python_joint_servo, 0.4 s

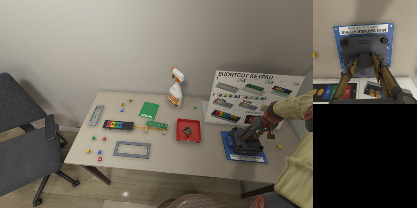R joints 26 16 33 88 0 43 -33, 553 -251 100, 1 0 -100, -12 99 0, 45. Torso joints 249. Base. Camera 53 206 878, 62 14 -77, 22 -98 0
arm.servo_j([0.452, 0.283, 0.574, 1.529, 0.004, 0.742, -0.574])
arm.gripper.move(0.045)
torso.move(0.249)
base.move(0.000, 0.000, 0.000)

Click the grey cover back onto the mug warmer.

arm.servo_j([0.453, 0.291, 0.580, 1.528, 0.005, 0.730, -0.575])
arm.gripper.move(0.060)
